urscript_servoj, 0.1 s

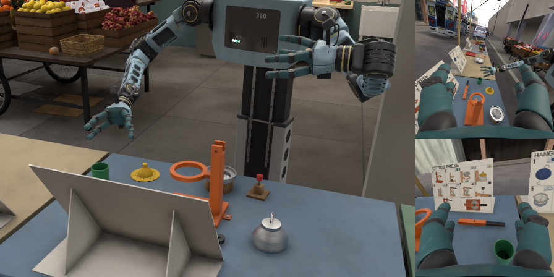R joints 1 57 -29 103 -76 -7 -137, 564 -260 198, 91 37 -20, 35 -93 -11, 112, tips 19 -66 131, 19 66 131, -19 66 131, -19 -66 131. L joints 49 42 -10 71 -54 92 -141, 546 244 494, 10 -99 -7, -97 -12 19, 112, tips 19 66 131, 19 -66 131, -19 -66 131, -19 66 131. Torso joints 834. Base. Camera 1520 564 719, -82 -42 -40, -47 88 3
servoj([0.0101, 0.9895, -0.5117, 1.8003, -1.3272, -0.1229, -2.3868]) # right
rq_move(0) # right
set_thumb([0.019, -0.066, 0.131]) # right
set_index([0.019, 0.066, 0.131]) # right
set_middle([-0.019, 0.066, 0.131]) # right
set_ring([-0.019, -0.066, 0.131]) # right
servoj([0.8558, 0.7341, -0.1821, 1.2391, -0.9342, 1.6018, -2.4625]) # left
rq_move(0) # left
set_thumb([0.019, 0.066, 0.131]) # left
set_index([0.019, -0.066, 0.131]) # left
set_middle([-0.019, -0.066, 0.131]) # left
set_ring([-0.019, 0.066, 0.131]) # left
set_torso([0.834])
set_base([0.000, 0.000, 0.0000])

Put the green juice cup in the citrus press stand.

servoj([-0.0306, 1.0209, -0.6676, 1.7075, -1.1885, -0.3172, -2.5622]) # right
servoj([0.8581, 0.7322, -0.1836, 1.2336, -0.9351, 1.6034, -2.4648]) # left
